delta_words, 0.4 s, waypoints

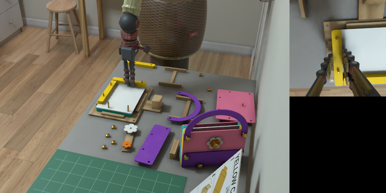R -61 909 1445, 1 100 0, -29 1 -96, 23. Base. Camera 973, 0 57 82, 100 0 0

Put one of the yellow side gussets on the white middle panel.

R right 0 ccw 1 open 19 B501500500
